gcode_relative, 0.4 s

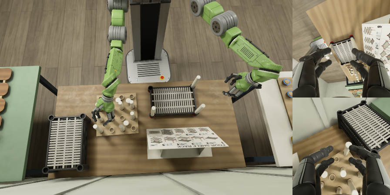R 685 -356 220, 55 -35 -76, -54 -84 0, 39, tips 18 -27 146, 18 28 147, -18 28 146, -18 -28 146. L 599 354 327, -11 -25 -96, 91 -41 0, 52, tips 18 34 147, 18 -34 146, -18 -34 146, -18 34 146. Base. Camera 940 -151 1266, -33 5 -94, 10 99 2

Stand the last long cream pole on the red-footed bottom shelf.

T1 G91 G1 X7.7 Y-31.8 Z-12.8 A0.2 B0.3 C-1.0 S39.6
T2 G91 G1 X0.3 Y-0.4 Z0.0 A0.0 B0.0 C0.0 S52.0
